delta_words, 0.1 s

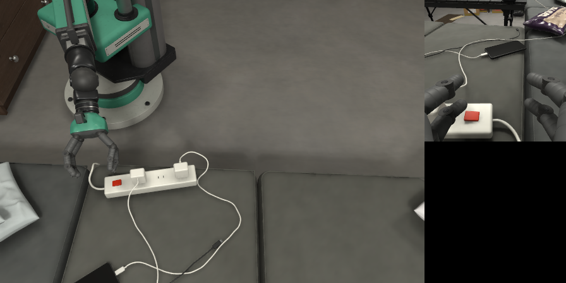R -312 782 452, 16 43 -89, -98 -1 -17, 77, tips 19 -46 146, 18 47 146, -18 46 146, -18 -46 147. Camera 893, 0 82 57, 100 0 0

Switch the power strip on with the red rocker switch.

R left 1 up 9 away 6 tipnear 2 open 1t500500500i500500500m500500500r500499500
